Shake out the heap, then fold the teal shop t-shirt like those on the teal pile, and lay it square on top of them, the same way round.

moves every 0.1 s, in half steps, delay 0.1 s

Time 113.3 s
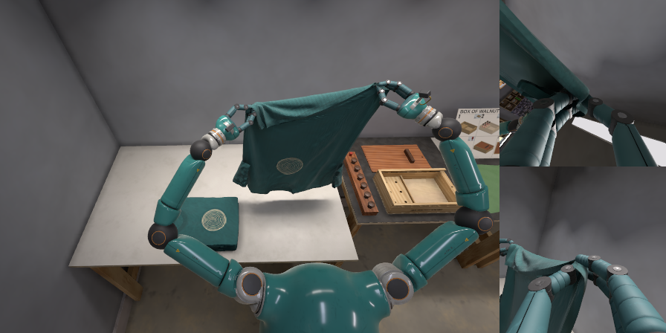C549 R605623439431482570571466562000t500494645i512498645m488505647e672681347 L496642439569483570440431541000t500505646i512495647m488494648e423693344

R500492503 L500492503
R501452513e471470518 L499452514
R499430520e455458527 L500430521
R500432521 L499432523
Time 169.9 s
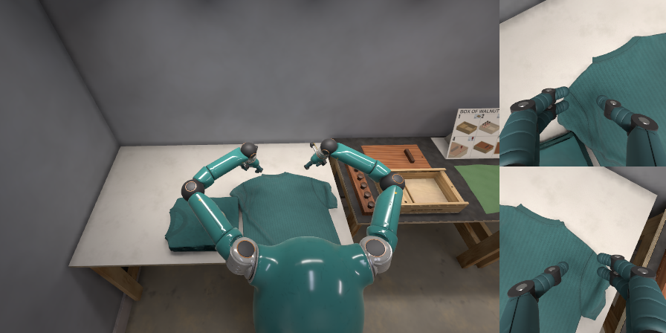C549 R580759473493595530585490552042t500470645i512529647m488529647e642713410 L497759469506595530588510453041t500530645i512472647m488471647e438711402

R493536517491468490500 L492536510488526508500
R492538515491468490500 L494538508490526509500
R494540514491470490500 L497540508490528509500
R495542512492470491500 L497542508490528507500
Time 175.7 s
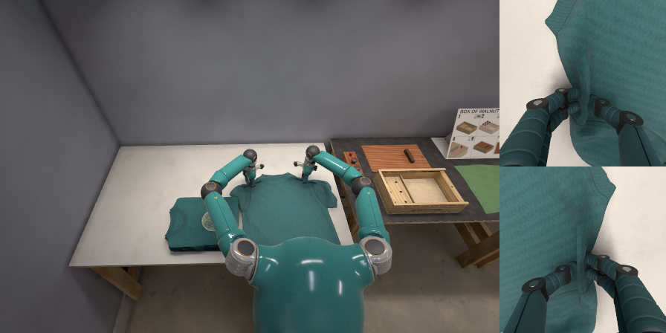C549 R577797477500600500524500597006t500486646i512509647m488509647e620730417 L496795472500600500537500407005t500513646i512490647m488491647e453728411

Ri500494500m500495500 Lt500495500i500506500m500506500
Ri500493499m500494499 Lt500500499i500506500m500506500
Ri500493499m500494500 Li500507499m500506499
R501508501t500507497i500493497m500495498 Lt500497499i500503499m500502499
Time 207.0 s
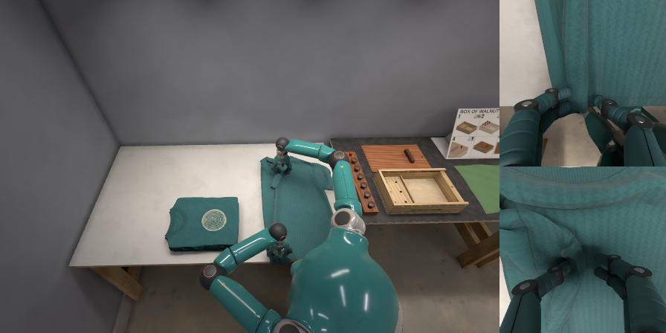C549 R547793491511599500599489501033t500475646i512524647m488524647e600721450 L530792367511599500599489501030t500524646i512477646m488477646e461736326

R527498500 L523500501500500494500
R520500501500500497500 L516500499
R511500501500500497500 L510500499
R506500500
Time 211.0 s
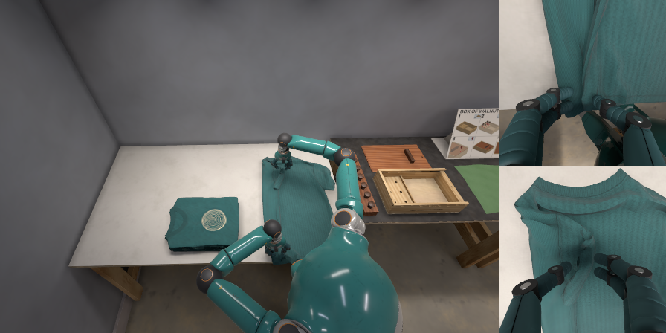C549 R544781490507599508600493501032t500475646i512524647m488524647e604715449 L527789369518598501598482501023t500520645i512480646m488480646e458736322

L500512500t500495500i500505500m500504500
L500512500m500504500
L500510500t500488495i500508497m500509497
L500506500t500478489i500516493m500517493
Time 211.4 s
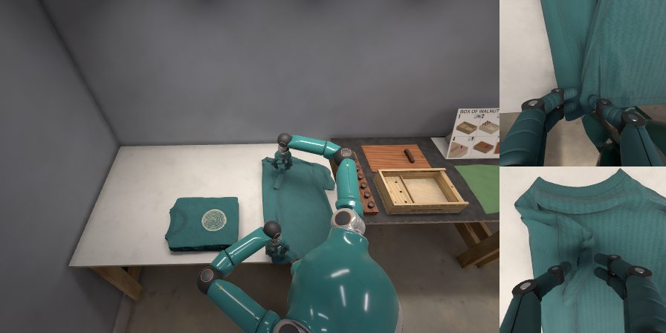C549 R544781490507599508600493501032t500475646i512524647m488524647e604715449 L527792369518598500598482501013t500515645i512485646m488485646e458737322

Lt500480490i500516494m500516494
Lt500492497i500508498m500507498
Lt500498500i500503500m500503500
Lt500500501i500501500m500501500
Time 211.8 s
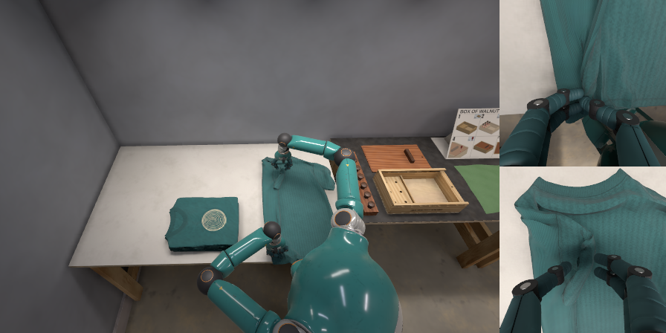C549 R544781490507599508600493501032t500475646i512524647m488524647e604715449 L527793369518598500598482501000t500505643i512493645m488492645e458738322

Lt500502502i500500501m500500501
Lt500503502i500499501m500499501
Li500499501m500499501
Lt500503502i500499501m500499501
L500504500i500498501m500499501
L500506500
Li500499500
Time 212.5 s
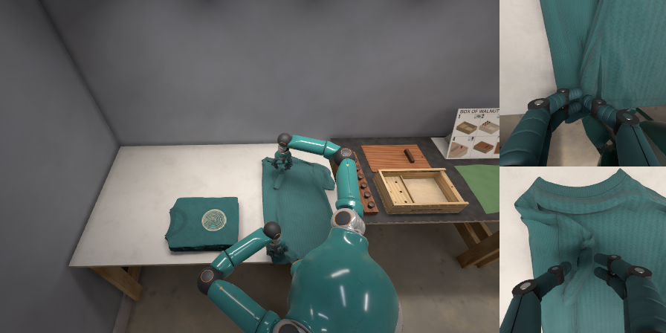C549 R544781490507599508600493501032t500475646i512524647m488524647e604715449 L527793369518598501598482501001t500508645i512491646m488491646e458738322

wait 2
L500502500m500499500
L500504500
L500504500
hold
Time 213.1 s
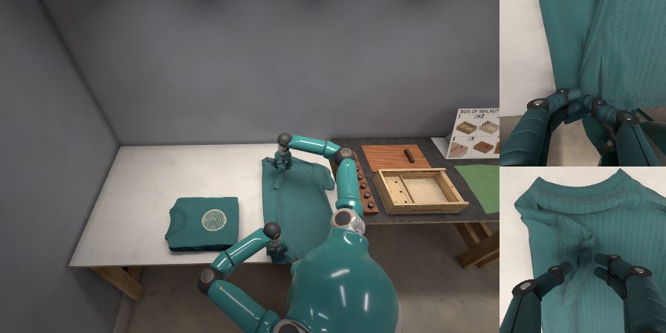C549 R544781490507599508600493501032t500475646i512524647m488524647e604715449 L527794369518598501598482501001t500509645i512491646m488490646e459738322

hold
L500502500499500501500t500504501i500497501m500497501
L500502500500500503500t500516502i500485502m500486502
L500500500500500503500t500528501i500473501m500473501
L500500500500500503500t500529500i500471500m500471500
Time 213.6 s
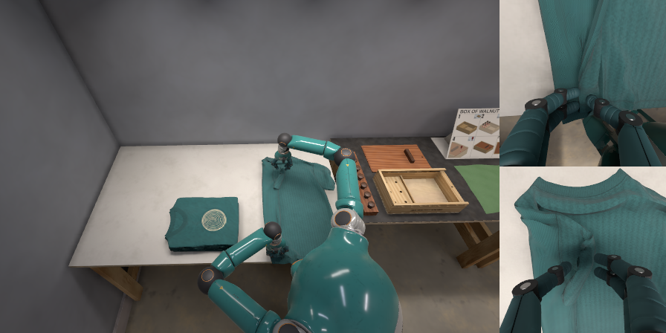C549 R544781490507599508600493501032t500475646i512524647m488524647e604715449 L527794369516599500599484501024t500522646i512481647m488481647e459738323

L499502499500500503500t500520499i500473499m500473499
L497506500500500503500i500478499m500478499
L497506500500500503500i500483499m500483499
L497506500500500503500t500501500i500487499m500487499
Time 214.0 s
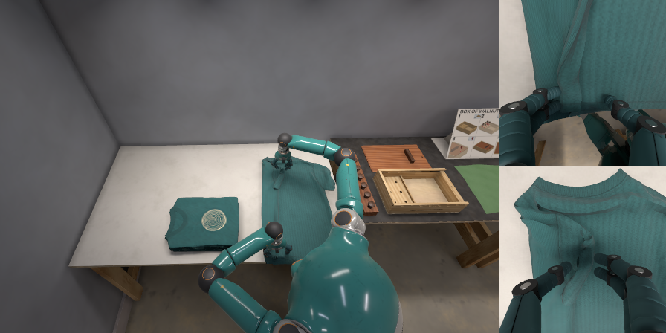C549 R544781490507599508600493501032t500475646i512524647m488524647e604715449 L527793369514599500599486501068t500542646i512458645m488457645e460737324

L497506500500500503500i500490500m500491500
Li500493501m500494501
L497506500500498503500i500496501m500497501
Li500498501m500500501
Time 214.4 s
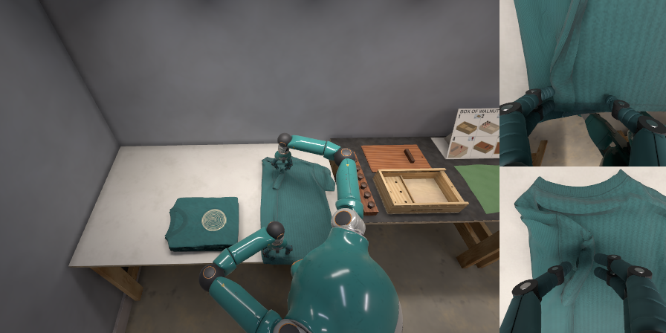C549 R544781490507599508600493501032t500475646i512524647m488524647e604715449 L527793369511599501599489501074t500542646i512452645m488451645e460736325

L499506499499500501500i500500501m500501501
L499504499499500501500i500501501m500503501
L500504500499500501500i500502502m500504502
Li500502501m500504501
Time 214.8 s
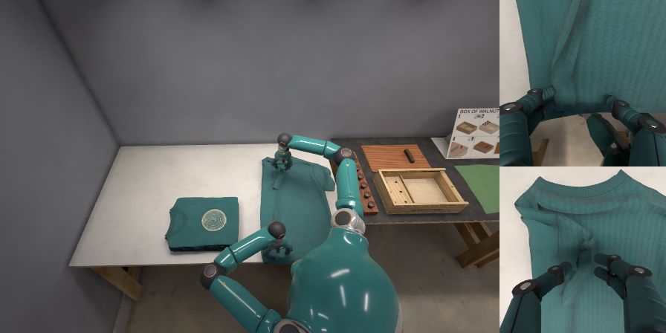C549 R544781490507599508600493501032t500475646i512524647m488524647e604715449 L527793369509600500600491501072t500542646i512454646m488453646e461735326

L500504500500500500500i500503501m500505501
L500506497501500501500i500503501m500505501
L501504499500500503500i500504500m500506500
L501504499
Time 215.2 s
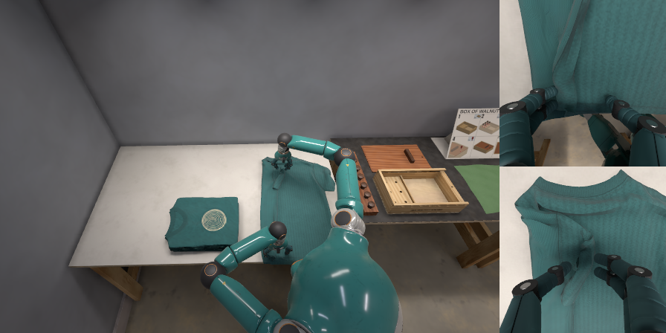C549 R544781490507599508600493501032t500475646i512524647m488524647e604715449 L527793369506600500600494501069t500542646i512457647m488457647e461735327

L500504500500500500500i500503500m500505500
L500504500500500500500m500504500
Li500502500
L501502499500500500500
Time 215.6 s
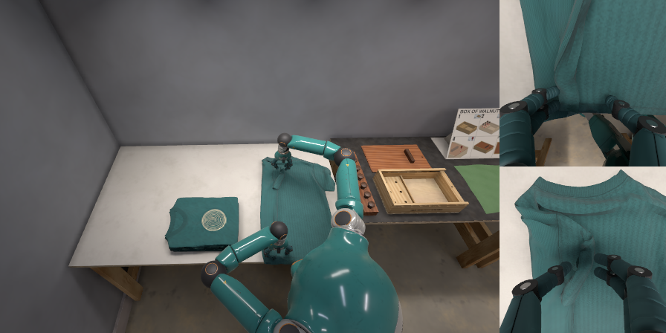C549 R544781490507599508600493501032t500475646i512524647m488524647e604715449 L527794369505600500600495501066t500543646i512459647m488460647e462735327

hold
hold
hold
Lm500501500
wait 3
R499492496503500503500 L504496502500500497500m500500499
R498482491506498503500 L508492500499500496500i500499500
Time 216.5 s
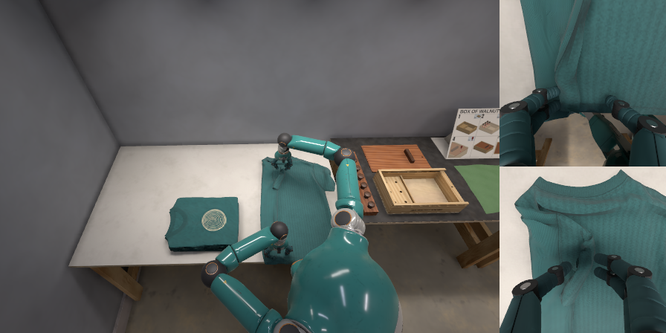C549 R544780490506599509600494501032t500475646i512524647m488524647e605715448 L527793369505600500600495501065t500543646i512460647m488460647e462734327

R499470487510496505500 L511488501499500493500
R497464484512496508500 L516486499500500492500m500499500
R494458481512494508500 L523486501500500492500
R491458478514492506500 L527490503500500492500
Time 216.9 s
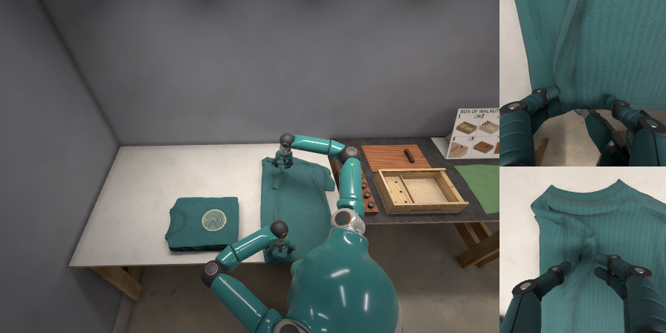C549 R542773487501598517600498504032t500475646i512524647m488524647e610711447 L531790369511599500599489501066t500543646i512459647m488460646e462735327

R491458478515492505500 L525490504500500492500
R493456477514494504500 L521490502502500493500
R490456477514492504500 L517488504503500494500
R490458477512492505500 L514486504503500497500
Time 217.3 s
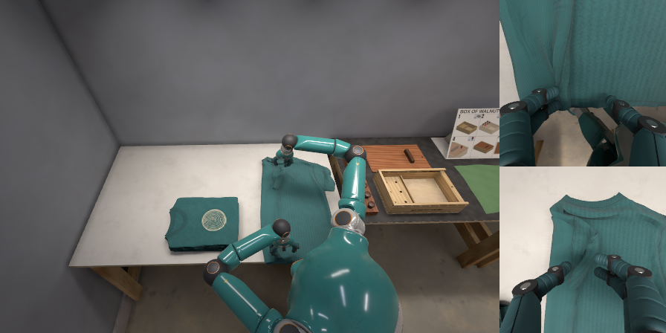C549 R540763482496596528600501510032t500475646i512524647m488524647e614706445 L536788370516599501599484501066t500543646i512459647m488460646e464735329

R490458477512492505500 L512484505504500499500
R491458478511492503500 L510482505506500500500
R490464480510492502500 L507482505506498500500
R490470482508494503500 L504484504
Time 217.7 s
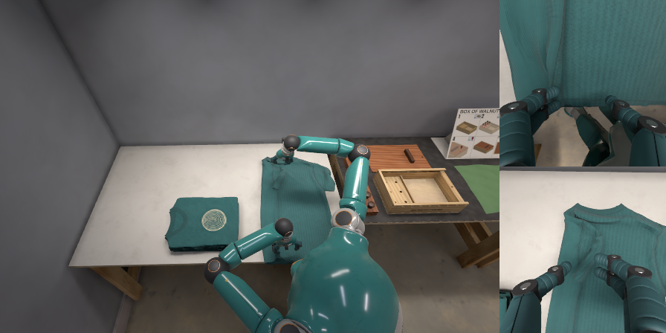C549 R538754478492593536599503516032t500475646i512524647m488524647e616704443 L538784371516599505599484501066t500543646i512459647m488460646e464733330

R494478487506494503500 L501488504501500499500
R496482490504496502500 L500492503
L499496501503500500500
hold
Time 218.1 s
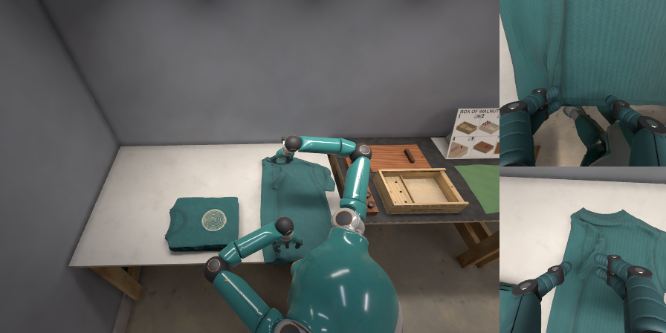C549 R537750476489591539598503519032t500475646i512524647m488524647e617703443 L538782372516598506599483501066t500543646i512459647m488460646e464732330

R499502501500500500500 L500500500500500500500
hold
Rt500496500i500504500m500504500
R500508506497500500500t500488500i500512500m500512500 L497496503
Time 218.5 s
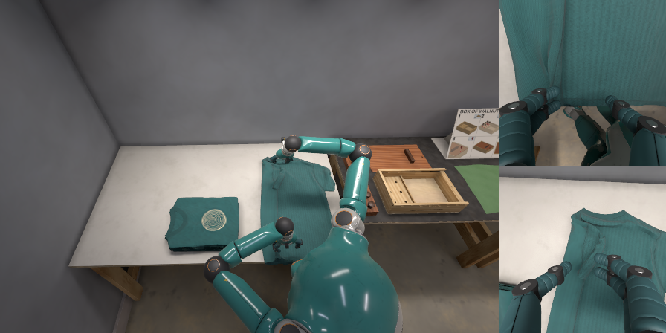C549 R536751476489591539598503519034t500474646i512525647m488525647e616703443 L538782372516598506599483501066t500543646i512459647m488460646e464732330

R501516513496498498500t500480500i500520500m500520500 L493492504501498501500
R500524521493498498500t500475500i500525500m500525500 L487488504503498503500
R497530527490498498500t500479500i500521500m500521500 L486486505504498504500
R498536531487498498500t500487499e487506506 L483484508506496503500
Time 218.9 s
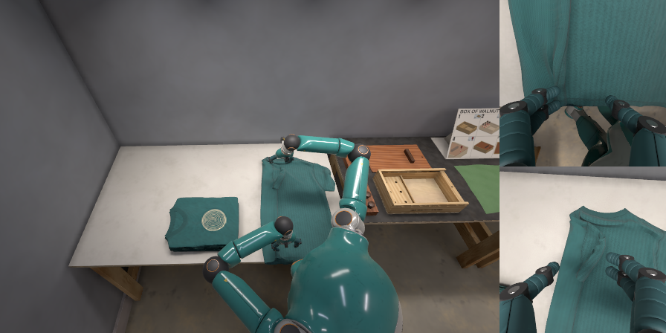C549 R536755480490593534598503520083t500449646i512549647m488549647e615705444 L536780372514599508599485501066t500543646i512459647m488460646e463730329

R498538534487496498500 L480482507504496502500
R498538534489496497500 L480480507503496503500
R500542533489496497500 L481482506504496504500
R498540534487498498500 L480482507504496504500
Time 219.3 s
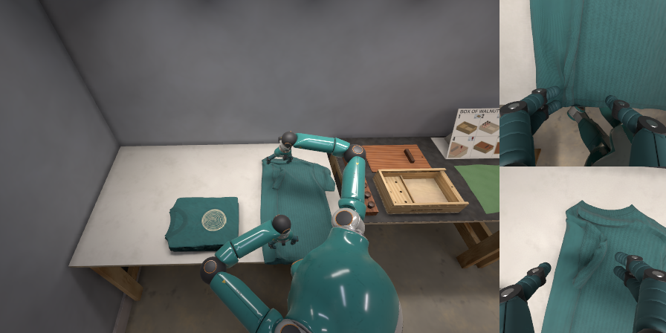C549 R536764487491597525597503522094t500444645i512555647m488555647e611707446 L531776374512599512599487504066t500543646i512459647m488460646e462727328

R498538534487498498500 L480480507504496504500
R498540534489496497500 L480480507504496504500
R498540534489496497500 L481482506506496503500
R498540534489498497500 L481482506506496503500
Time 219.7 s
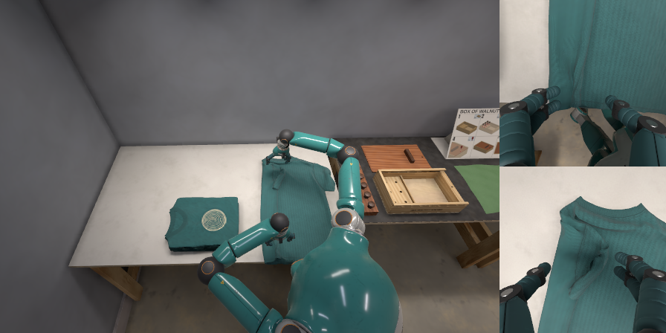C549 R536773494493599515597503524094t500444645i512555647m488555647e605713448 L527772376509598515599490507066t500543646i512459647m488460646e460724326

R498540534489498497500 L480482507504496504500
R498538534487496498500 L481482506504496504500
R498538534487496498500 L481482506
R497534530490498498500 L484484506503498503500
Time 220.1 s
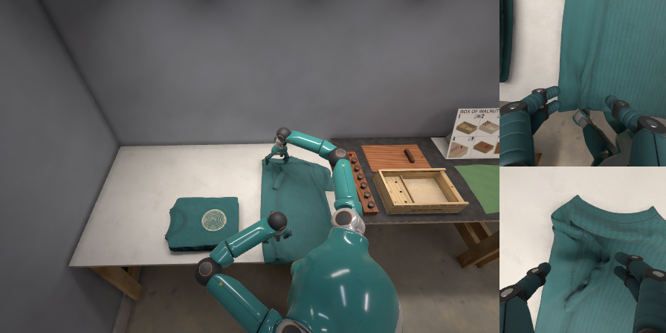C549 R536781501495600505597504526094t500444645i512555647m488555647e596719450 L523768377506598518599493509066t500543646i512459647m488460646e458721324

R497530524492498497500 L486486505503496503500
R499522520494498497500 L488488505503498503500
R499516514496498498500 L491492502
L496496501501498501500
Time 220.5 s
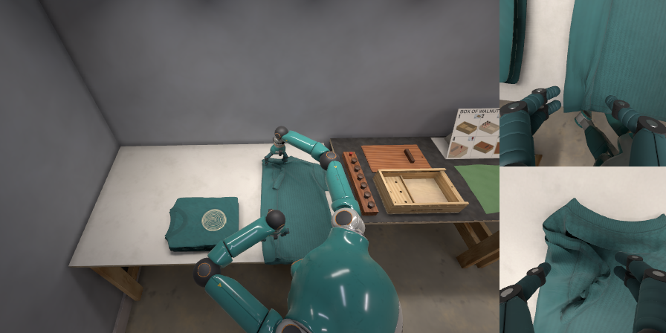C549 R536787505496600499596504527094t500444645i512555647m488555647e588723450 L520766378504598520599494510066t500543646i512459647m488460646e458719323

hold
hold
R501500501
hold
R500506500
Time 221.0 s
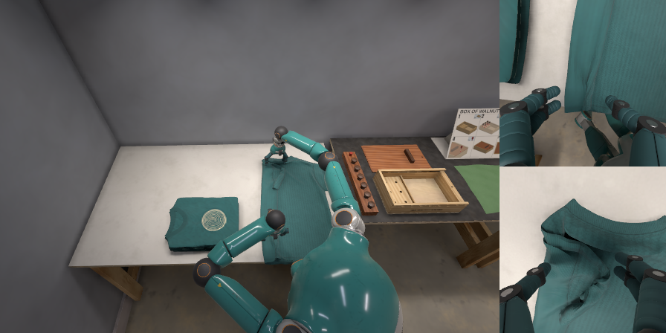C549 R536787505496600499596504527094t500444645i512555647m488555647e588724450 L520765378503598520599495511066t500543646i512459647m488460646e458719323

R500512500
R500520500
R500526500
R500528500501500499500
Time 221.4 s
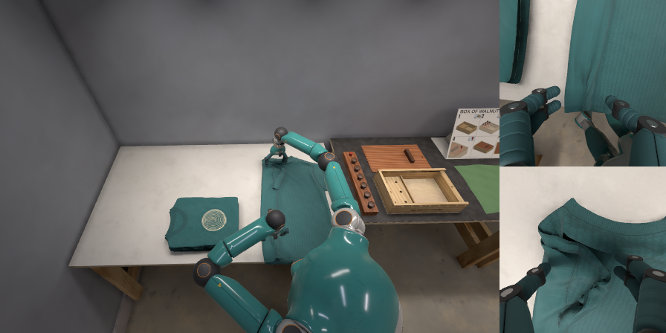C549 R536790505497600499596504527094t500444645i512555647m488555647e587725450 L520765378503598520599495511066t500543646i512459647m488460646e458719323

R500526500
R500520500
R500512500
R500506500
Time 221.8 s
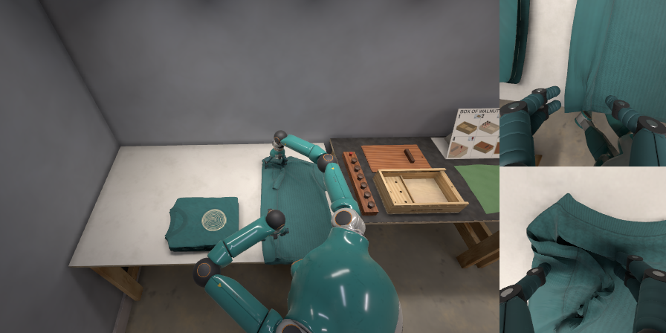C549 R536795505497600499596503527094t500443645i512555647m488555647e587727450 L520765378503598520599495511066t500543646i512459647m488460646e458719323

hold
Rm500501500
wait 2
R500504500
R499506501
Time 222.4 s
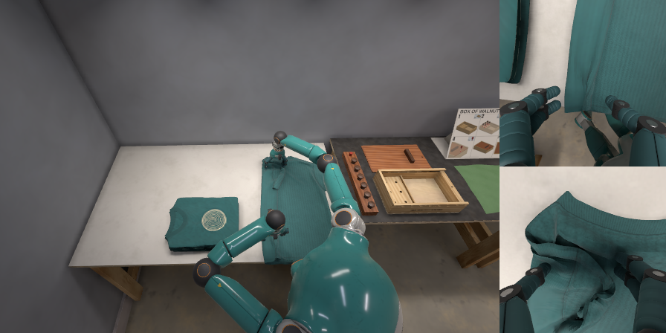C549 R536795505497600500596503527095t500443645i512555647m488555647e587727450 L520765378503598520599495511066t500543646i512459647m488460646e458719323

hold
Rm500501500
hold
hold
R497504500t500492501i500509500m500510500
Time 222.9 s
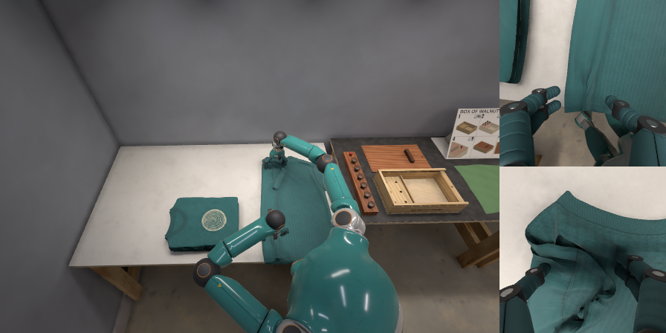C549 R536795505498600500596502527095t500443645i512555647m488556646e586727450 L520765378503598520599495511066t500543646i512459647m488460646e458719323

R496504498t500483500i500515500m500521499
R494504500t500484500i500517500m500524498
R496504501m500519496
R494504500t500496500m500510497
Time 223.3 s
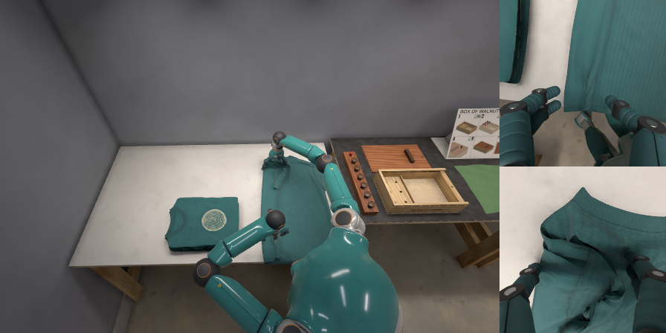C549 R535796505498600499596502527126t500426645i512573647m488579645e586728450 L520766378503598520599495511066t500543646i512459647m488460646e458719323

R496502498i500501500
R493502498m500501500
R493502498m500496502
R493502498m500492503
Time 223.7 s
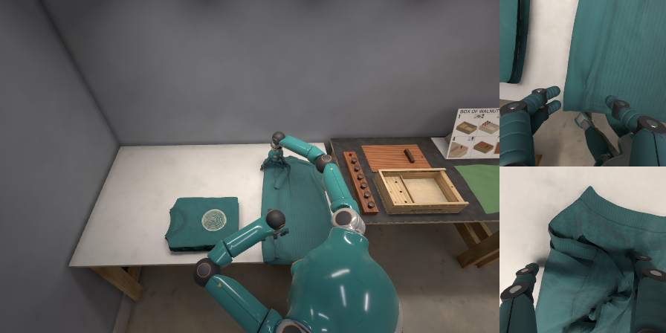C549 R534796504498600500596502527126t500425646i512576646m488583644e585728450 L520765378503598520599495511066t500543646i512459647m488460646e458719323

R493500498i500498501m500491503
R493502498i500497501m500491502
R493502498m500492502
R493502498
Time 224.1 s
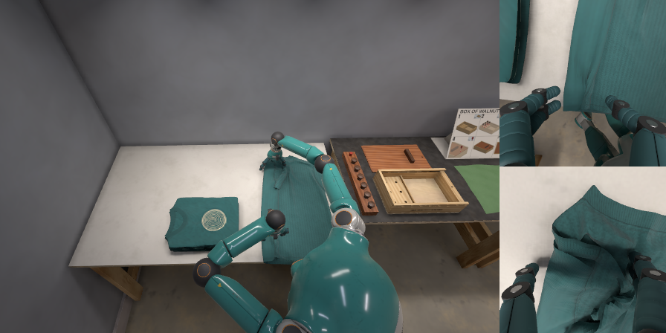C549 R533796504498600500596502527126t500425646i512574647m488575646e584728450 L520765378503598520599495511066t500543646i512459647m488460646e458719323

R493502498m500494502
hold
hold
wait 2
R496502501m500496502
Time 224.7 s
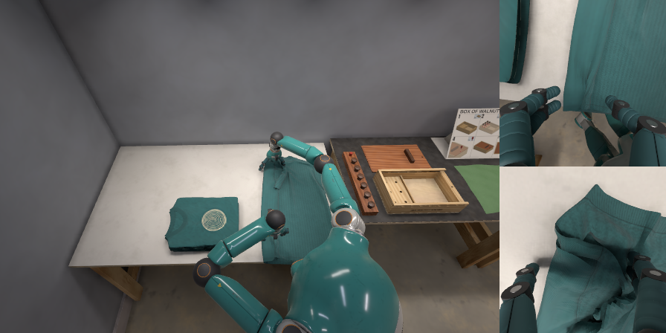C549 R532796504498600500596502527126t500425646i512573647m488574646e583728450 L520765378503598520599495511066t500543646i512459647m488460646e458719323

R494504500
R490504498i500500499
R487504498
R485504498499500501500
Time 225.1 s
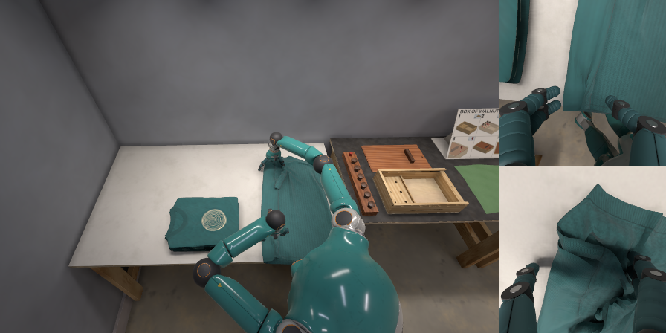C549 R530796504498600500596502527126t500425646i512573646m488575646e582728450 L520765378503598520599495511066t500543646i512459647m488460646e458719323

R485504498i500501500
R486504496
R488502495
R489502497m500494503
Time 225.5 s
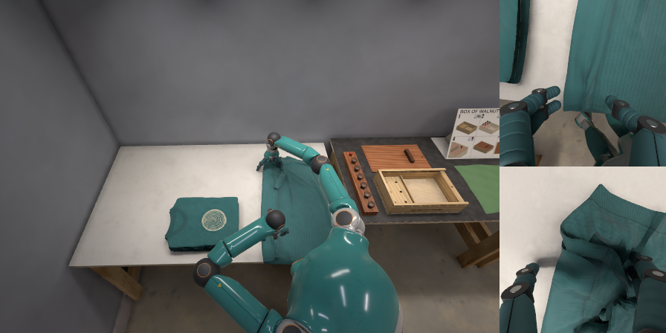C549 R528796503498600499596502527126t500425646i512574646m488575646e579728449 L520765378503598520599495511066t500543646i512459647m488460646e458719323

hold
hold
R497504500m500493503
hold
Rm500492503
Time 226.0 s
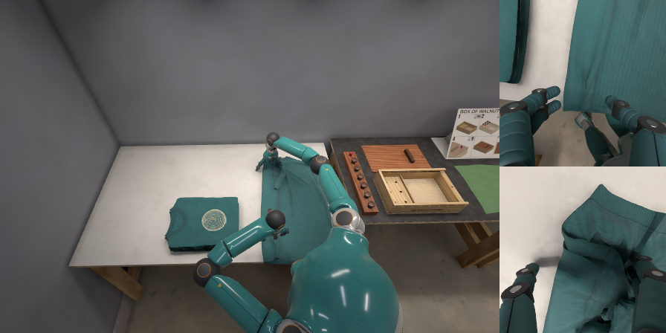C549 R527796503498600499596502527126t500425646i512574646m488576646e578729449 L520765378503598520599495511066t500543646i512459647m488460646e458719323

R500502500
R500492500m500491503
R500480500500502503500
R503466497501506501500
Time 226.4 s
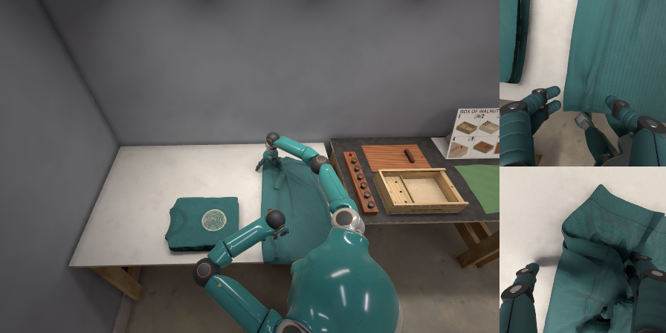C549 R527794503498600499596502527126t500425646i512574646m488569649e579728449 L520766378503598520599495511066t500543646i512459647m488460646e458719323

R507458493506512500500m500502499
R516454485506516500500m500505498
R525456477504518499500m500506498
R533462471504516499500
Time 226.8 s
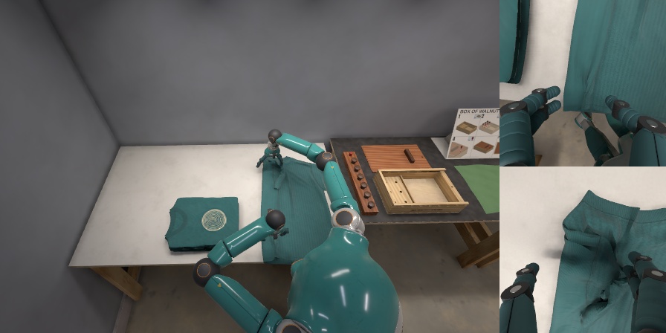C549 R530784500498600504599501516126t500425646i512574646m488572648e588722450 L520765378503598520599495511066t500543646i512459647m488460646e458719323

R534470466504514499500
R533478468504512499500
R528484472503510500500
R524490479500508500500
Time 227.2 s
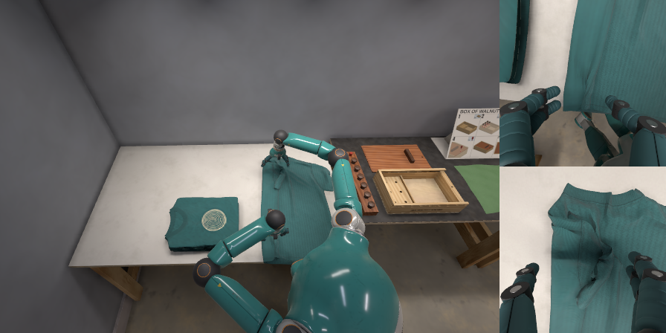C549 R537779493499600508600500507126t500425646i512574646m488574647e600716449 L520765378503598520599495511066t500543646i512459647m488460646e458719323

R516494485500506500500
hold
R503500497
R500500500
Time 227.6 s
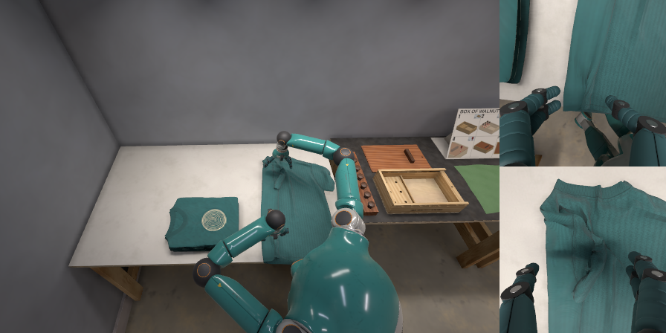C549 R539778491500600509600500504126t500425646i512574646m488574647e603715449 L520765378503598520599495511066t500543646i512459647m488460646e458719323

hold
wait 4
R500500503
hold
R500500500
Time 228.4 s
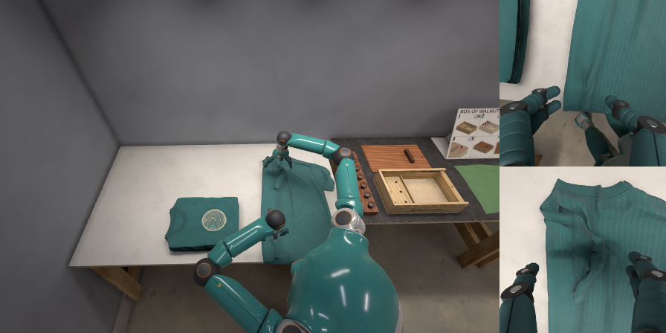C549 R539778492500600508600500504126t500425646i512574646m488574647e603715449 L520765378503598520599495511066t500543646i512459647m488460646e458719323

hold
Rt500508500i500491501m500492500
R503502500t500512500i500487501m500488500
R507504499t500511499i500488500
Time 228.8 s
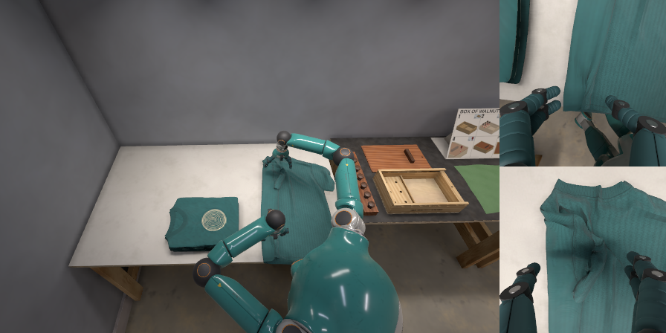C549 R539778491500600508600500504117t500432646i512566647m488566648e603715449 L520765378503598520599495511066t500543646i512459647m488460646e458719323

R509504498499502499500t500509499i500490499m500491499
R509504498t500507499i500490499m500490499
R509506498497502500500t500506500i500489500m500490500
R510508499497502500500t500506500i500488500m500489500
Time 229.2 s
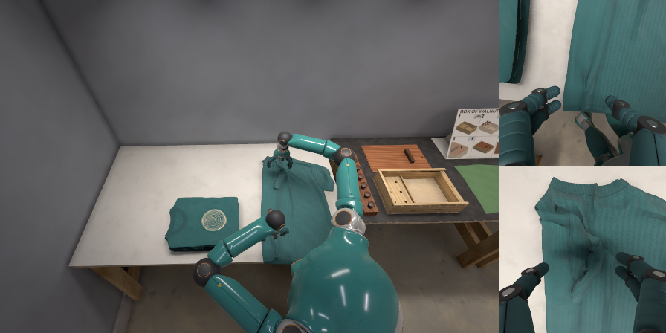C549 R541779491500600507600499503094t500442645i512553646m488554647e604715448 L520765378503598520599495511066t500543646i512459647m488460646e458719323

R510508499499502499500t500506500i500488500m500488500
R511508498499502499500t500508500i500488500m500489500
R511508498497502500500t500508500i500488500m500488500
R510510499497502500500t500509500i500495500m500495500
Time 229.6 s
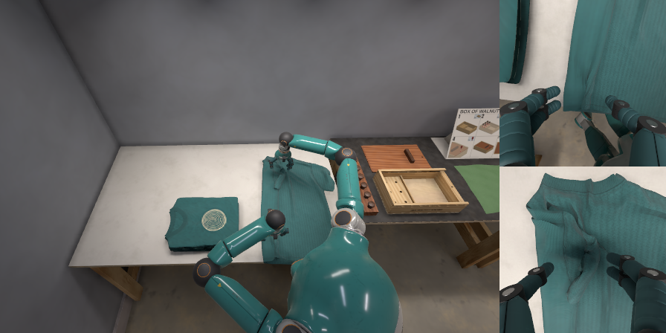C549 R543781490501600506600499502072t500451645i512539647m488541647e606715448 L520765378503598520599495511066t500543646i512459647m488460646e458719323

R508510500499504499500t500509500i500495500m500495500
R507510499497504497500t500509500m500496500
R507510499t500501500i500499500m500499500
R507510499497502500500t500508499i500492499m500492499
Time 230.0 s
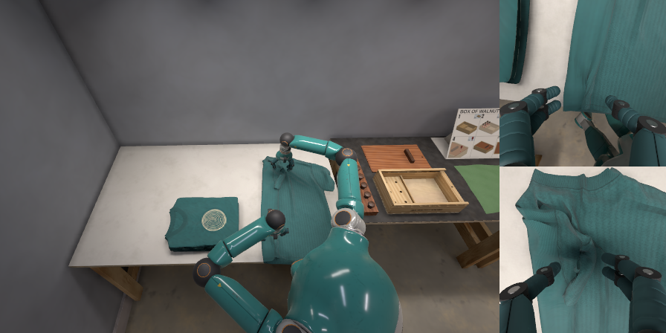C549 R545783490502600504600498500059t500460645i512535647m488536647e606715448 L520765378503598520599495511066t500543646i512459647m488460646e458719323

R507510499497502500500t500503500i500499500m500498500
R504512499497502500500t500505500
R504512499497502500500
R503512500499502499500
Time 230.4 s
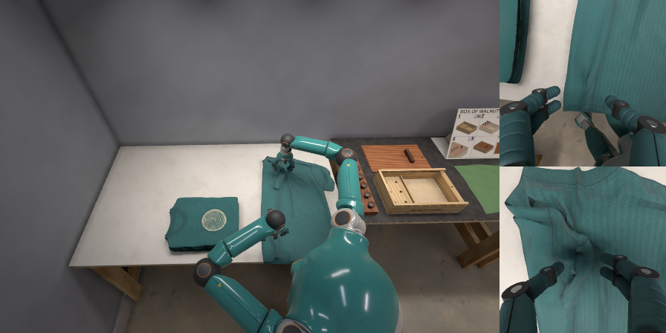C549 R546785490502600502600498498052t500464645i512533647m488533647e606716448 L520765378503598520599495511066t500543646i512459647m488460646e458719323

R503512500499502499500
R501514499
R501514499
R501512499
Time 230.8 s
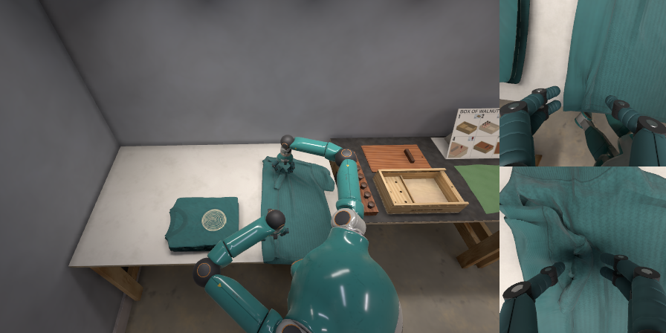C549 R547788490503600501600497497052t500465645i512534647m488534647e606717448 L520765378503598520599495511066t500543646i512459647m488460646e458719323

R501512499
R500512500497500500500
R500510500
R500508500
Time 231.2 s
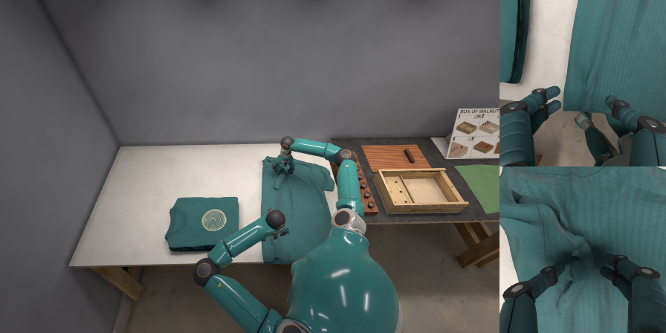C549 R547791490503600500600497497052t500465645i512534647m488534647e605718449 L520765378503598520599495511066t500543646i512459647m488460646e458719323

R500506500
R500504500
hold
hold
